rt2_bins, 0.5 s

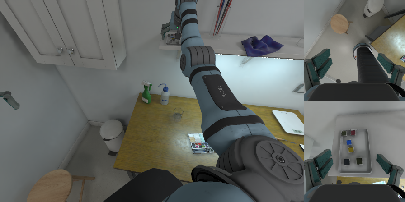R 587 -561 588, 52 -41 -75, -69 -71 -9, 116. L 553 211 522, 0 0 -100, 0 -100 0, 120. Camera 87 -48 822, 57 -41 -71, -58 -81 0

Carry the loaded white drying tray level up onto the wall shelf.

0 91 164 144 128 128 128 0 128 128 128 128 128 128 0
